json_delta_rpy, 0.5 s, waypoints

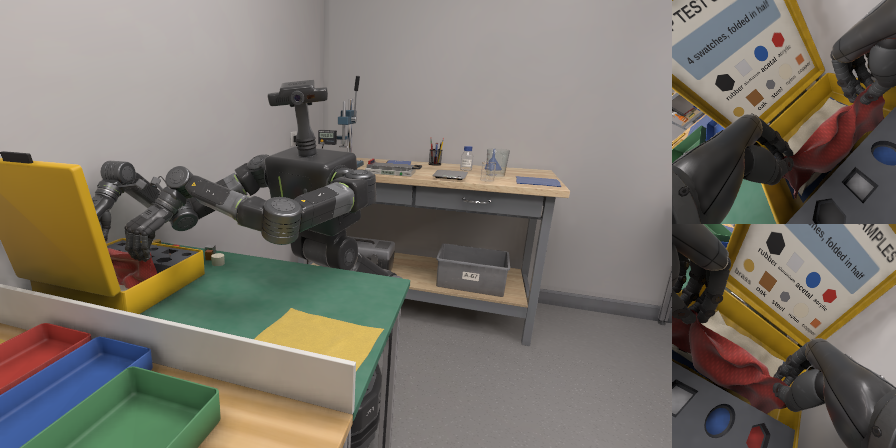R 655 -248 898, 8 4 -100, 93 36 9, 0, tips 17 37 123, 23 52 126, 3 52 125, -13 47 122, -27 49 109. L 610 -93 898, 9 -14 -99, -99 -6 -9, 0, tips 15 -40 123, 21 -54 126, 4 -52 124, -12 -47 122, -28 -49 109. Base. Camera 1091 972 1307, -74 -61 -29, -64 77 2

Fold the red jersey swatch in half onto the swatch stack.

{"right": {"position": {"x": 22.9, "y": 8.7, "z": -28.4}, "rotation": {"roll": 0.9, "pitch": -2.1, "yaw": 0.0}, "thumb": {"thumb_x": -0.1, "thumb_y": 17.0, "thumb_z": -6.4}, "index": {"index_x": -2.3, "index_y": -12.4, "index_z": -5.1}, "middle": {"middle_x": 0.8, "middle_y": -6.4, "middle_z": -3.2}, "ring": {"ring_x": 0.0, "ring_y": -0.2, "ring_z": -0.1}, "little": {"little_x": 0.1, "little_y": 0.0, "little_z": 0.0}}, "left": {"position": {"x": 30.4, "y": 11.6, "z": -28.5}, "rotation": {"roll": 0.2, "pitch": -2.7, "yaw": 0.4}, "thumb": {"thumb_x": 2.2, "thumb_y": -17.1, "thumb_z": -7.0}, "index": {"index_x": -0.8, "index_y": 12.8, "index_z": -5.0}, "middle": {"middle_x": 0.3, "middle_y": 3.3, "middle_z": -1.3}, "ring": {"ring_x": 0.0, "ring_y": 0.1, "ring_z": 0.0}, "little": {"little_x": 0.1, "little_y": 0.0, "little_z": 0.0}}, "base": {"forward": -0.3, "left": 0.1, "turn_left": 0.0}}
